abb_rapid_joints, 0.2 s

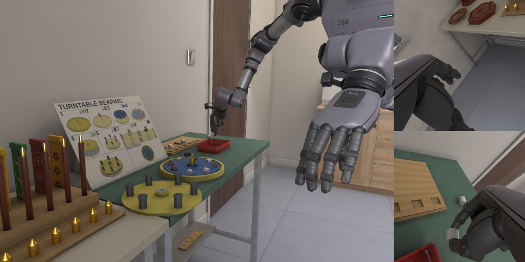R joints -59 62 92 23 -59 149, 66 -694 62, 0 0 -100, -47 -88 0, 4, tips 14 32 124, 22 59 126, 5 44 68, -11 40 60, -27 38 54. L joints 23 -11 88 -12 -74 0, 603 194 204, 0 0 -100, -100 0 0, 96, tips 15 12 123, 26 -105 124, 5 -106 125, -16 -106 122, -40 -102 103. Torso joints 573. Base. Camera 1047 419 360, -60 -78 -19, -79 61 1
T_ROB_R: MoveAbsJ [-59.5,62.4,91.8,22.6,-58.8,148.9], vmax, fine, tool0;
T_ROB_R: g_MoveTo 4.4;
T_ROB_R: Set_thumb [14.0,32.2,124.0];
T_ROB_R: Set_index [21.5,59.3,125.8];
T_ROB_R: Set_middle [5.0,43.7,67.5];
T_ROB_R: Set_ring [-11.5,40.3,59.9];
T_ROB_R: Set_little [-27.2,37.7,54.5];
T_ROB_L: MoveAbsJ [22.9,-11.5,88.0,-11.6,-73.9,0.5], vmax, fine, tool0;
T_ROB_L: g_MoveTo 96.0;
T_ROB_L: Set_thumb [15.0,12.0,123.1];
T_ROB_L: Set_index [25.9,-105.4,124.4];
T_ROB_L: Set_middle [5.0,-106.2,125.3];
T_ROB_L: Set_ring [-16.1,-106.3,121.7];
T_ROB_L: Set_little [-39.7,-102.0,103.2];
Set_torso [573.2];
Set_base [0.0,0.0,0.0];

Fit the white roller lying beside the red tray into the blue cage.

T_ROB_R: MoveAbsJ [-55.7,59.0,95.8,14.6,-62.0,142.0], vmax, fine, tool0;
T_ROB_R: g_MoveTo 0.0;
T_ROB_R: Set_thumb [17.0,43.2,121.0];
T_ROB_R: Set_index [20.5,48.4,122.2];
T_ROB_R: Set_middle [5.0,43.7,64.9];
T_ROB_R: Set_ring [-11.4,41.3,57.9];
T_ROB_R: Set_little [-27.2,38.2,52.8];
Set_base [0.1,0.0,0.0];
